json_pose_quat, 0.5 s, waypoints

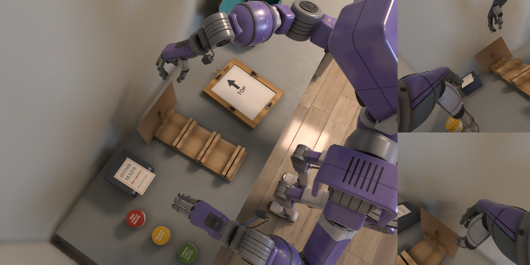R 661 112 1038, 3 32 -95, 97 22 10, 30, tips 15 24 125, 23 70 125, 7 69 125, -10 40 66. L 398 412 954, 42 0 -91, -91 0 -42, 96, tips 15 12 123, 21 -106 124, 4 -106 125, -13 -107 122. Base. Camera 336 469 1806, 19 -29 -94, -86 -51 -2
{"right": {"position": [0.661, 0.112, 1.038], "rotation": [0.089, -0.608, -0.778, -0.134], "gripper": 0.030, "thumb": [0.015, 0.024, 0.125], "index": [0.023, 0.070, 0.125], "middle": [0.007, 0.069, 0.125], "ring": [-0.010, 0.040, 0.066]}, "left": {"position": [0.398, 0.412, 0.954], "rotation": [0.152, -0.690, 0.691, -0.152], "gripper": 0.096, "thumb": [0.015, 0.012, 0.123], "index": [0.021, -0.106, 0.124], "middle": [0.004, -0.106, 0.125], "ring": [-0.013, -0.107, 0.122]}, "base": [0.000, 0.000, 0.000]}

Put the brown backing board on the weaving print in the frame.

{"right": {"position": [0.676, 0.171, 1.029], "rotation": [0.112, -0.696, -0.696, -0.136], "gripper": 0.031, "thumb": [0.015, 0.024, 0.124], "middle": [0.007, 0.070, 0.125], "ring": [-0.010, 0.041, 0.066]}, "left": {"position": [0.398, 0.413, 0.954], "rotation": [0.152, -0.690, 0.692, -0.152]}}
